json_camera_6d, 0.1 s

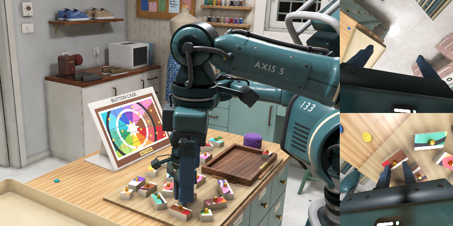R 36 276 1256, -1 95 31, -48 -27 83, 30. L 33 100 622, -2 96 30, -14 29 -95, 110. Base. Camera 1569, 2 -95 -30
{"right": {"position": [0.036, 0.276, 1.256], "rotation": [-0.877, 0.141, -0.460, -0.481, -0.274, 0.833], "gripper": 0.030}, "left": {"position": [0.033, 0.100, 0.622], "rotation": [0.989, 0.064, -0.132, -0.145, 0.289, -0.946], "gripper": 0.110}, "base": [0.000, 0.000, 0.000]}

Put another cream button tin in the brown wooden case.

{"right": {"position": [0.036, 0.289, 1.257], "rotation": [-0.877, 0.141, -0.460, -0.481, -0.274, 0.833], "gripper": 0.030}, "left": {"position": [0.033, 0.100, 0.622], "rotation": [0.989, 0.064, -0.132, -0.145, 0.289, -0.946], "gripper": 0.110}, "base": [0.000, 0.000, 0.000]}
